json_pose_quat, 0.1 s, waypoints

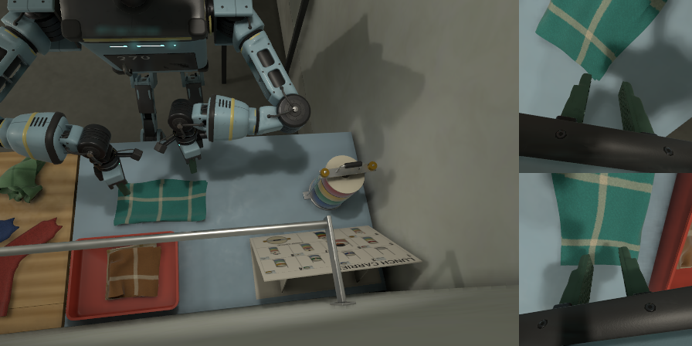R 466 -115 99, 28 11 -95, 91 29 30, 32. L 408 91 97, 33 2 -95, -90 -31 -32, 34. Base. Camera 831 164 1106, -35 14 -93, 12 99 10
{"right": {"position": [0.466, -0.115, 0.099], "rotation": [0.082, 0.580, 0.800, 0.129], "gripper": 0.032}, "left": {"position": [0.408, 0.091, 0.097], "rotation": [0.105, -0.800, 0.577, -0.127], "gripper": 0.034}, "base": [0.000, 0.000, 0.000]}

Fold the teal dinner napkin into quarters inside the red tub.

{"right": {"position": [0.484, -0.104, 0.100], "rotation": [0.069, 0.548, 0.824, 0.123], "gripper": 0.037}, "left": {"position": [0.406, 0.079, 0.099], "rotation": [0.088, -0.840, 0.522, -0.120], "gripper": 0.037}}
